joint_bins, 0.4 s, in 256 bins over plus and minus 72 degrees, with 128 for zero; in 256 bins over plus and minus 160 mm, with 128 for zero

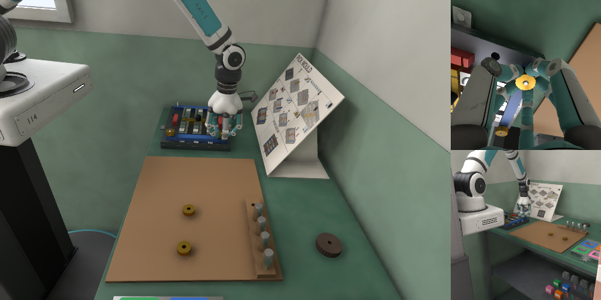R joints -25 41 99 0 40 141, 559 235 56, -1 0 -100, -45 -89 1, 23, tips 0 -20 145, 17 -10 145, 14 13 145, -9 17 145, -19 -2 146. Torso joints 707. Base. Camera 601 -517 502, -3 83 -56, 99 9 8

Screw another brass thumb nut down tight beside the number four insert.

128 128 129 128 127 139 14 128 128 128 128 130 128 125 130 128 126 126 128 129 126 128 128 128 128 128
